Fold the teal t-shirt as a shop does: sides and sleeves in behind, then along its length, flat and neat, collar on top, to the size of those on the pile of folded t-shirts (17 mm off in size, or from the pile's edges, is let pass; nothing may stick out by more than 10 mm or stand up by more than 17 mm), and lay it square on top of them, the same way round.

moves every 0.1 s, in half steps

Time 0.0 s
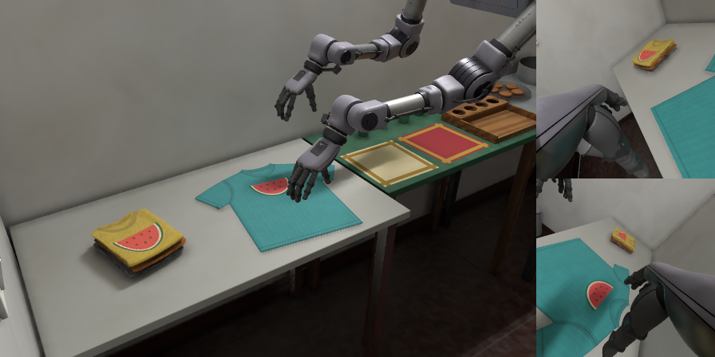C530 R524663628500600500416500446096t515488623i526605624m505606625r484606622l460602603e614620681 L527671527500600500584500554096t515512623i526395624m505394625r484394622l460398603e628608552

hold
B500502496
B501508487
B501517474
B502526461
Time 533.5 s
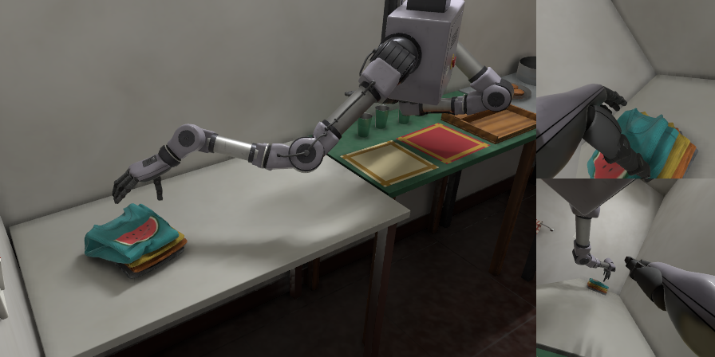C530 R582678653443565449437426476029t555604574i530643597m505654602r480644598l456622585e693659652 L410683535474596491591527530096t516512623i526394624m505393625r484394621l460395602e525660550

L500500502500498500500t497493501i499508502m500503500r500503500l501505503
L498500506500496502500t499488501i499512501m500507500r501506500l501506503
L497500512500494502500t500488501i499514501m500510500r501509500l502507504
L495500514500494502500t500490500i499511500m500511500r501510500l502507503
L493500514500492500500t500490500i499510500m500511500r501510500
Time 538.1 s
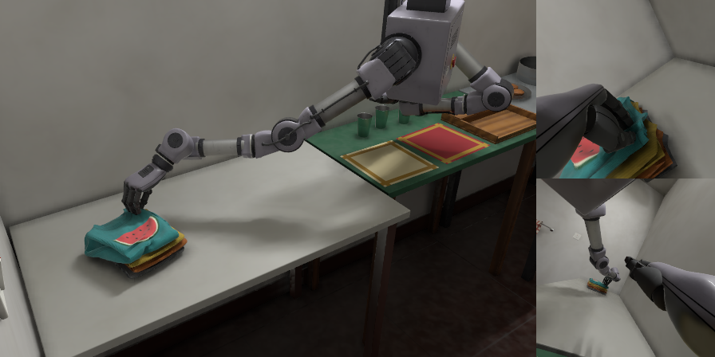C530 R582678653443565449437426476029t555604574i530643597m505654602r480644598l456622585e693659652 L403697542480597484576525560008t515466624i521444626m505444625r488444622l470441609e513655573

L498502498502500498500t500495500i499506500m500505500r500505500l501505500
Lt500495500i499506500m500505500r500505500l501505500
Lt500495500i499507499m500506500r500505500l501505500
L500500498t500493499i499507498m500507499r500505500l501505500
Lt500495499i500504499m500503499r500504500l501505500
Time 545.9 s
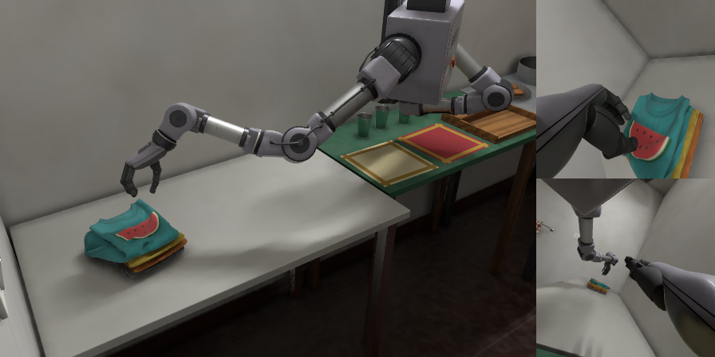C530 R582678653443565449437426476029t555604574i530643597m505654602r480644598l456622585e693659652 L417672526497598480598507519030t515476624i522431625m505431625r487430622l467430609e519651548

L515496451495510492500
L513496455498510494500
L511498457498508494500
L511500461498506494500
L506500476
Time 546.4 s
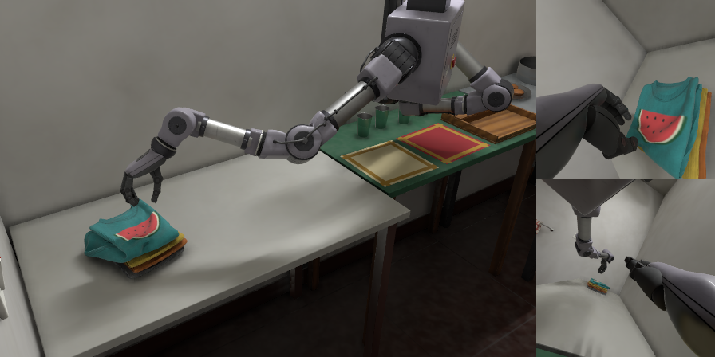C530 R582678653443565449437426476029t555604574i530643597m505654602r480644598l456622585e693659652 L420672515501597478599502512030t515476624i522431625m505431625r487430622l467430609e521647541

L501498492500502500500
L500500500
hold
Li500499500
Lt515495500i501489501m500495502r500499500
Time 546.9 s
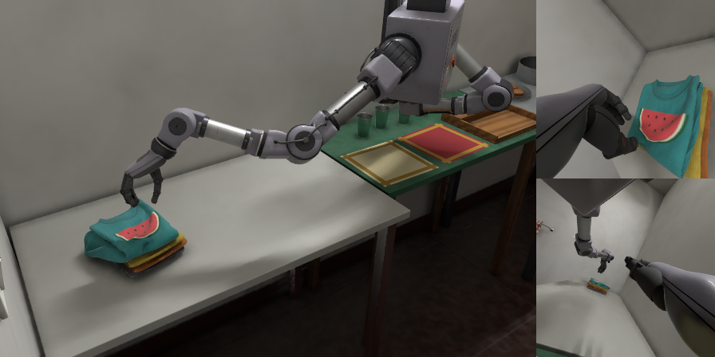C530 R582678653443565449437426476029t555604574i530643597m505654602r480644598l456622585e693659652 L420671514501597478599502511031t516476624i523430625m505431625r487430622l467430609e521646540

Lt539475492i503465497m500478504r499487502l499495500
Lt550455477i506442484m500445497r496461499l496480497
Lt535441461i506444476m500431482r495445490l492464489
Lt500441457i504465479m500444475r494442474l491458480
Li502484486m500475484
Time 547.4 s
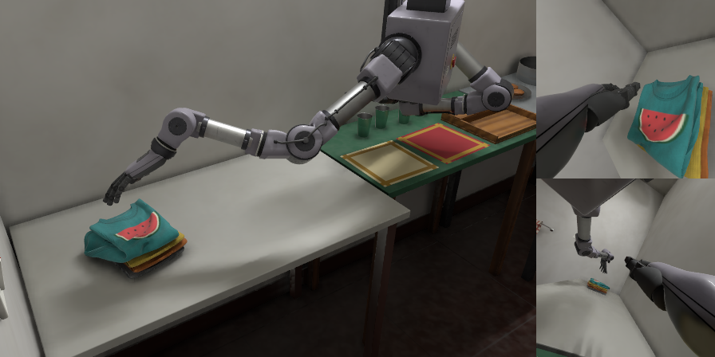C530 R582678653443565449437426476029t555604574i530643597m505654602r480644598l456622585e693659652 L420671514501597478599502511032t566406580i530362603m505354609r481365607l458388595e521646540

Lt486482488i501493492m500490491
Lm500494494r499495495l499495495
L502500502t498499499l499496495
L507504512502498502500i500499499
L514510523504496506500
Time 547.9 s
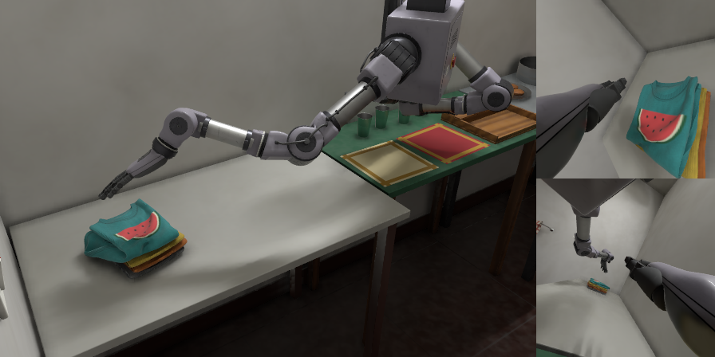C530 R582678653443565449437426476029t555604574i530643597m505654602r480644598l456622585e693659652 L421672516500598479599503512029t555396574i530357597m505347602r480355597l456378585e522647539

L518516533507494508500
L520518537509492509500
L521520541511492509500
L521522543511492509500
L521524545511492511500
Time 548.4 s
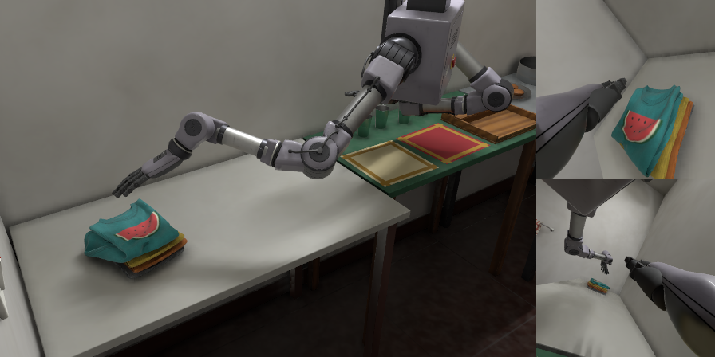C530 R582678653443565449437426476029t555604574i530643597m505654602r480644598l456622585e693659652 L426677526492599486597510520030t555396574i530357597m505346602r480355598l456378585e532652532

L519528547511492511500
L515530545511490511500
L511532545513490511500
L509532544513490513500
L505534542511490513500
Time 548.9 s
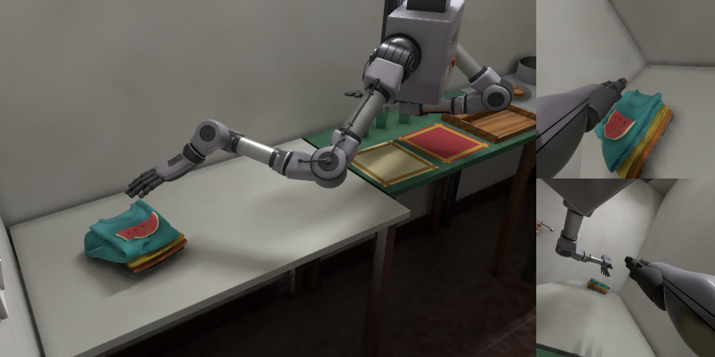C530 R582678653443565449437426476029t555604574i530643597m505654602r480644598l456622585e693659652 L429685538482598494594519530030t555396574i530357597m505346602r480355598l456378585e539659531

L503536540511490511500
L496538538511490511500
L492536533507490512500
L488538531503488512500
L488536531499488510500
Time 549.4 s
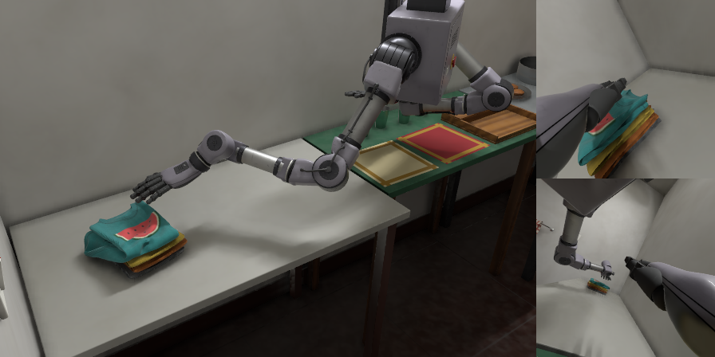C530 R582678653443565449437426476029t555604574i530643597m505654602r480644598l456622585e693659652 L427694547472596498588526540030t555396574i530357597m505346602r480355598l456378585e541669541

L488536531495488508500
L488536529492488507500
L488534525494488506500
L487532523494490504500
L489528519494492504500
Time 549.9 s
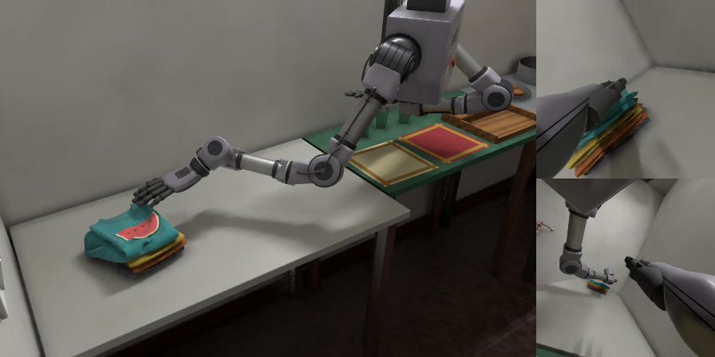C530 R582678653443565450437426476029t555604574i530643597m505654602r480644598l456622585e693659652 L424703554468594490582533547030t555396574i530357597m505346602r480355598l456378585e540676557

L495520512
L498514506
L500508500
L500510500
L502512502500498500500
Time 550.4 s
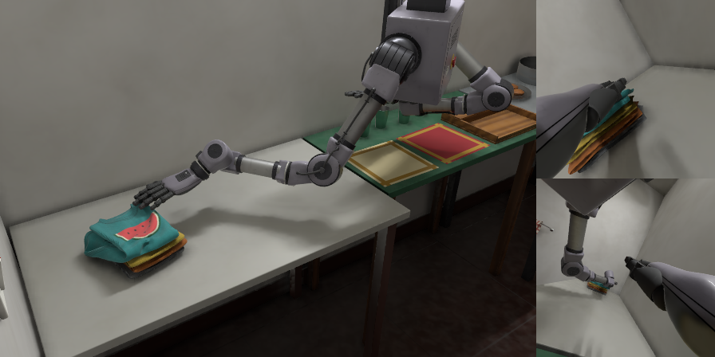C530 R582678653443565449437426476029t555604574i530643597m505654602r480644598l456622585e693659652 L423706555467594488581534548030t555396574i530357597m505346602r480355598l456378585e540677560

L502514504
L502512504
L502510502
L502512502
L502512502
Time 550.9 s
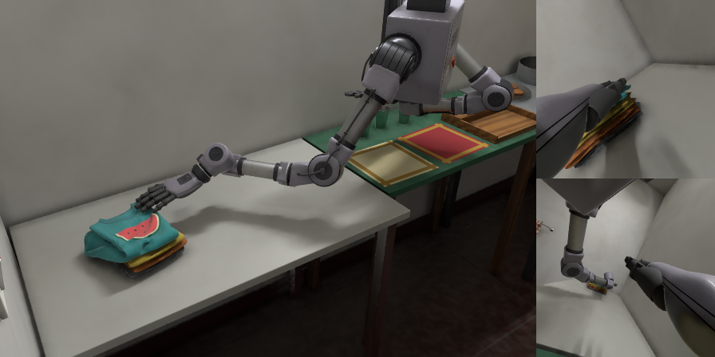C530 R582678653443565449437426476029t555604574i530643597m505654602r480644598l456622585e693659652 L424709556467594488581534548030t555396574i530357597m505346602r480355598l456378585e540678562

L502510504
L502508504
L504508502
L504508502
L502508502
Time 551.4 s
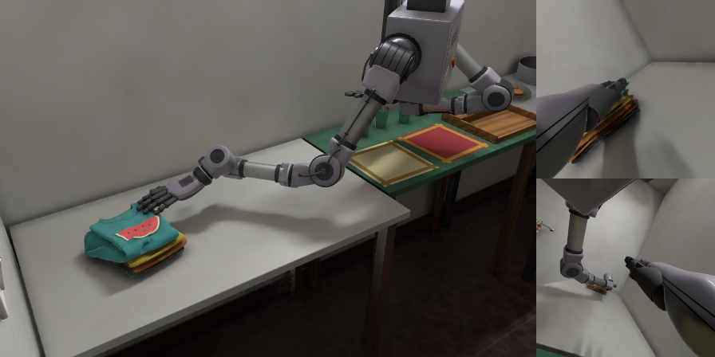C530 R582678653443565449437426476029t555604574i530643597m505654602r480644598l456622585e693659652 L425712557467594488581534548030t555396574i530357597m505346602r480355597l456378585e541679562

L502506502
hold
hold
hold
hold
hold
hold
Lr500501501
hold
hold
hold
hold
hold
hold
hold
hold
hold
hold
Lr500501501
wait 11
L500488500
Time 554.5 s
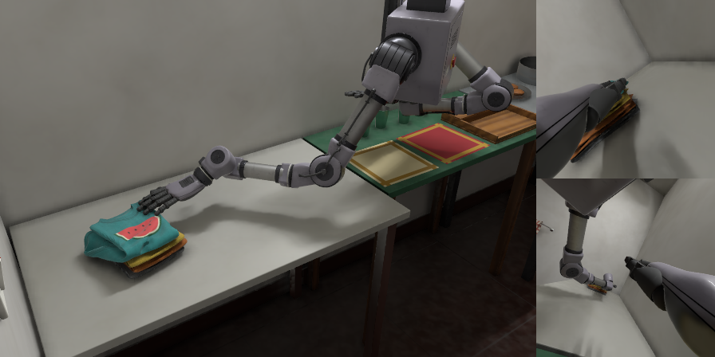C530 R582678653443565449437426476029t555604574i530643597m505654602r480644598l456622585e693659652 L425712557467594488581534548030t555396574i530357597m505346602r480356597l456378585e541679563

L500476500
L500466500r500500501
L500466500r500499500
L500472500500502500500
L500478498500504500500
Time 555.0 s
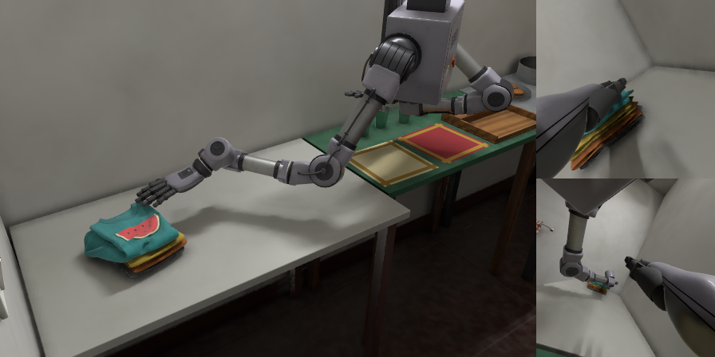C530 R582678653443565449437426476029t555604574i530643597m505654602r480644598l456622585e693659652 L425704557467594488581534547030t555396574i530357597m505346602r480355598l456378585e541678561

L501482490502506498500
L501484484502506498500
L502486476502508498500
L504486472502508500500
L506486462502508500500
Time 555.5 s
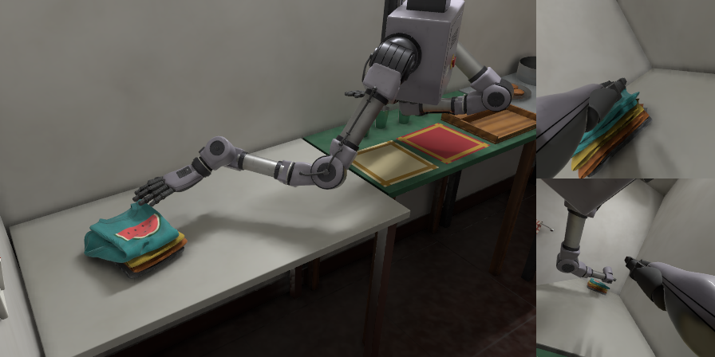C530 R582678653443565449437426476029t555604574i530643597m505654602r480644598l456622585e693659652 L425700552467594492584533543030t555396574i530357597m505346602r480355598l456378585e542676553

L505488456502508498500
L505488450502510498500
L505490448502510498500
L506492443502508498500
L506492443502508498500
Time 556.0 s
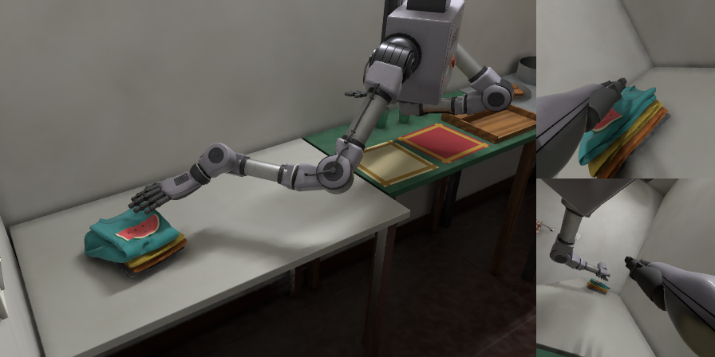C530 R582678653443565449437426476029t555604574i530643597m505654602r480644598l456622585e693659652 L427698538469595496588530536030t555396574i530357597m505346602r480355598l456378585e544669538

L506494445502510498500
L507496447502510500500
L507498451500508500500
L505498454500508500500
L503500458500508500500
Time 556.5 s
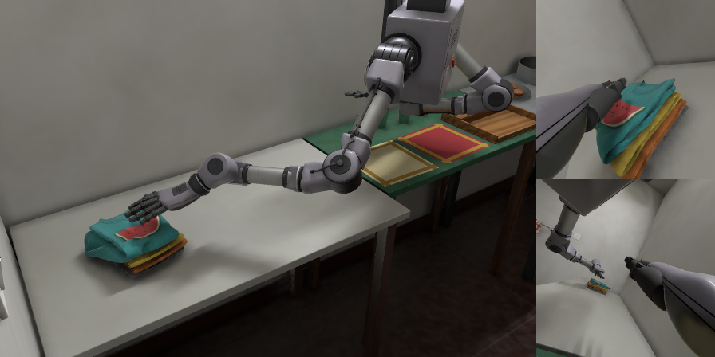C530 R582678653443565449437426476029t555604574i530643597m505654602r480644598l456622585e693659652 L428697526469595499591530529030t555396574i530357597m505346602r480355598l456378585e547658525

L503504460500508502500
L505506460500508502500
L506506462500510502500
L504508462498508502500
L504510464498508502500
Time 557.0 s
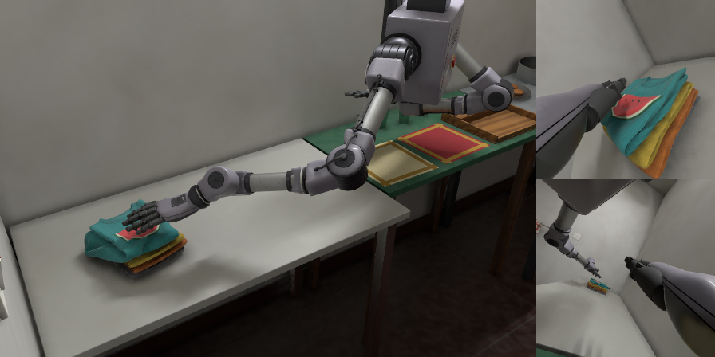C530 R582678653443565449437426476029t555604574i530643597m505654602r480644598l456622585e693659652 L429699515468595501592531522030t555396574i530357597m505346602r480355598l456378585e549652519

L504510466500506502500
L504510468500506500500
L504510470500506500500
L502508472500506502500
L502508474498506502500
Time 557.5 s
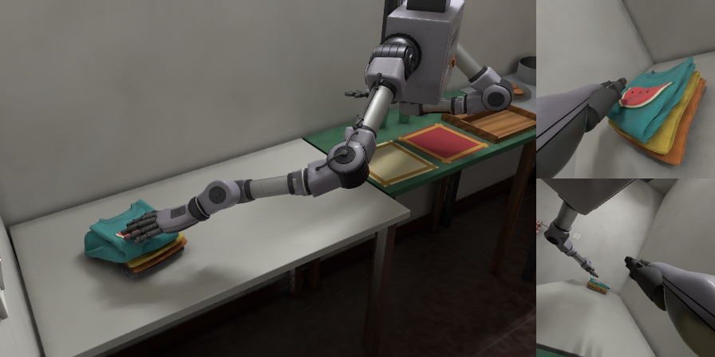C530 R582678653443565449437426476029t555604574i530643597m505654602r480644598l456622585e693659652 L430701508467594503593533516030t555396574i530357597m505346602r480355598l456378585e549649517

L502508476
L501506486500502500500
hold
hold
hold
L498504502498500500500
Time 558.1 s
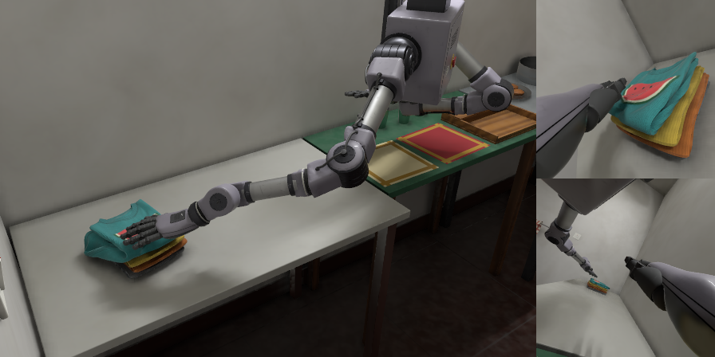C530 R582678653443565449437426476029t555604574i530643597m505654602r480644598l456622585e693659652 L430702505467594503593533515030t555396574i530357597m505346602r480355598l456378585e549649517

L498510502
L500514502498498498500
L500514500496498498500
L498514500494498500500
L500514500496498500500
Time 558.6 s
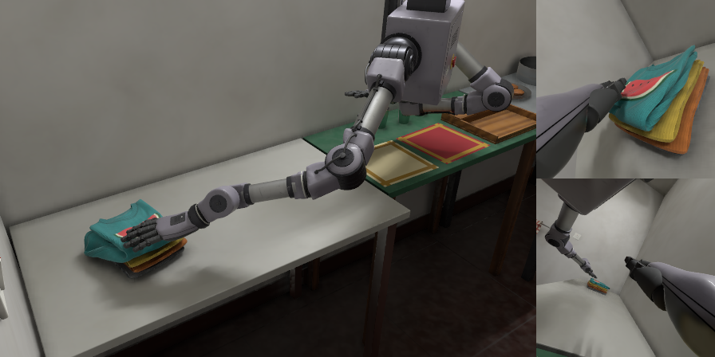C530 R582678653443565449437426476029t555604574i530643597m505654602r480644598l456622585e693659652 L430705505467594499593533515030t555396574i530357597m505346602r480355598l456378585e548652519

L500514502
L500512500498500500500
L500514500498500500500
L500512498
L500512498
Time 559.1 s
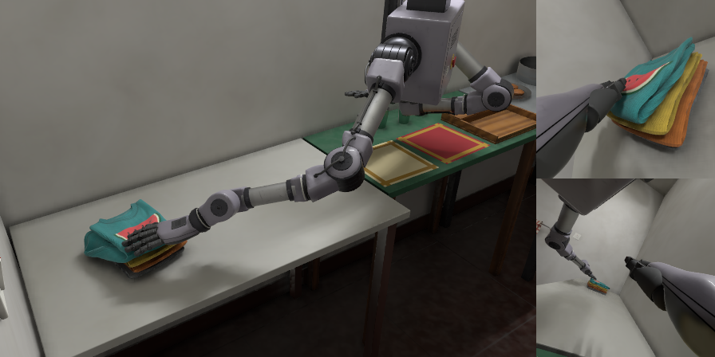C530 R582678653443565449437426476029t555604574i530643597m505654602r480644598l456622585e693659652 L430709505467594498593533514030t555396574i530357597m505346602r480355598l456378585e548655522

L500510500
L502510500
L502510498
L502508498
L500506500
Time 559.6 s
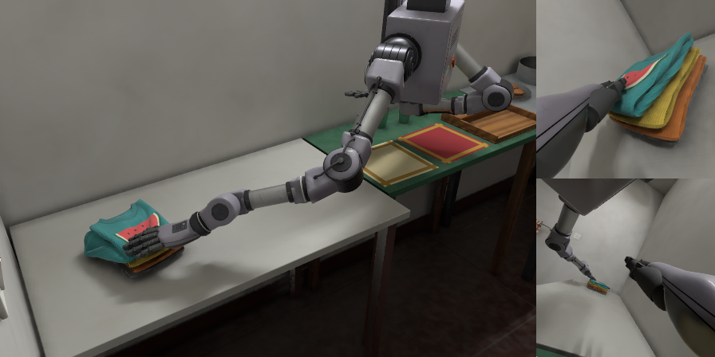C530 R582678653443565449437426476029t555604574i530643597m505654602r480644598l456622585e693659652 L430711505467594498593533514030t555396574i530357597m505346602r480355598l456378585e547656523

L502504500
L502504498
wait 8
Lm500501501
hold
hold
hold
hold
Li500500501
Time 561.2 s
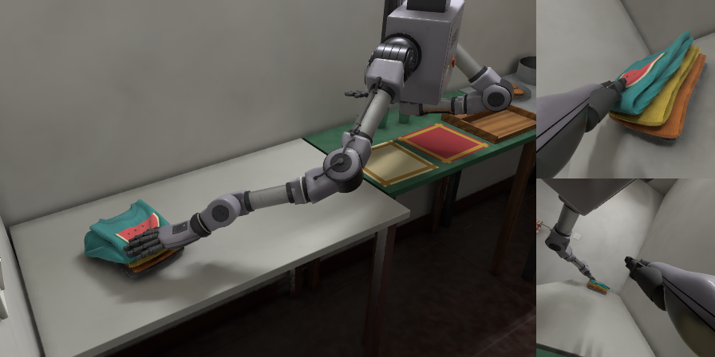C530 R582678653443565449437426476029t555604574i530643597m505654602r480644598l456622585e693659652 L431712505467594498593533514030t555396574i530357597m505347602r480355598l456378585e547657523

hold
hold
Li500499499
Li500499498
Li500499498
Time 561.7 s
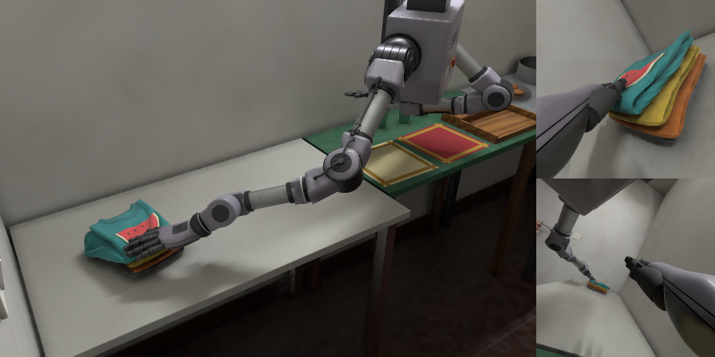C530 R582678653443565449437426476029t555604574i530643597m505654602r480644598l456622585e693659652 L431712505467594498593533514030t555396574i530356597m505347602r480355598l456378585e547657523

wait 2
Li500499498
Li500499497
hold
Li500497495
Li500497495
Li500497494
Li500497493
Li501496492
Li500498496
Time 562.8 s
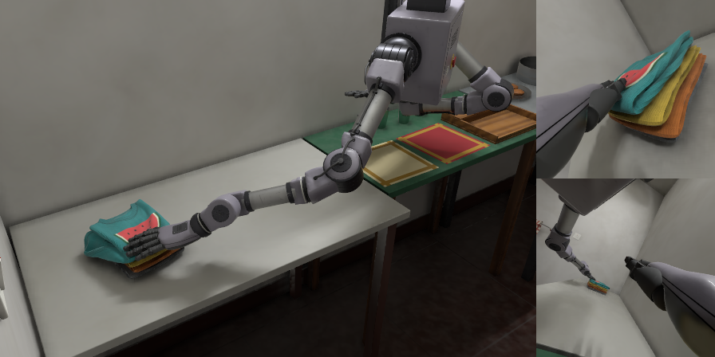C530 R582678653443565449437426476029t555604574i530643597m505654602r480644598l456622585e693659652 L431712505467594498593533514030t555396574i531355593m505347602r480355598l456378585e547657523

Li500502503
hold
hold
Li500501502
hold
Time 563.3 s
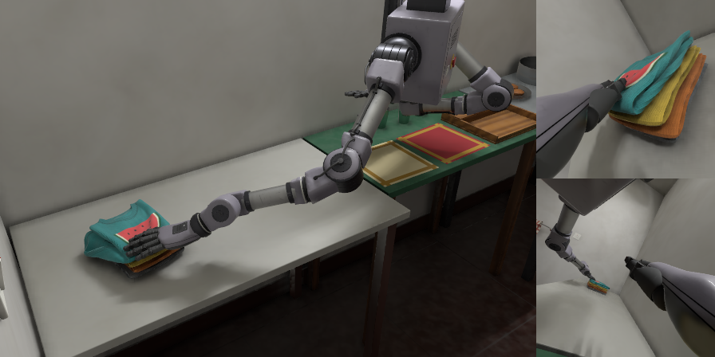C530 R582678653443565449437426476029t555604574i530643597m505654602r480644598l456622585e693659652 L431712505467594498593533514030t555396574i530356596m505347602r480355598l456378585e547657523

hold
hold
L500488500
L500476500
L500468500
L500466500
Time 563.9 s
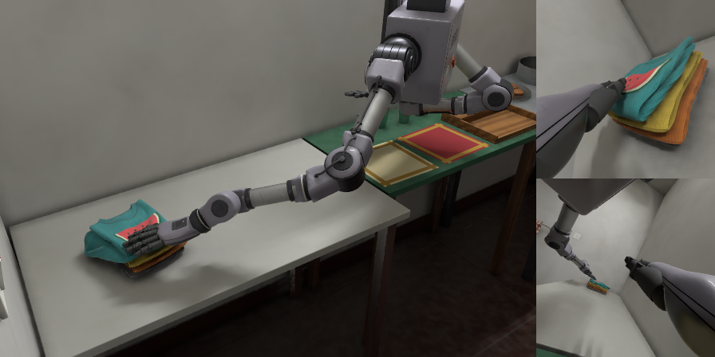C530 R582678653443565449437426476029t555604574i530643597m505654602r480644598l456622585e693659652 L431708505467594498593533515029t555396574i530357597m505347602r480355598l456378585e548654521

L500462502498500496500
L498462502496500494500
L496460502495500492500
L496460504495500490500
L494458504493500488500
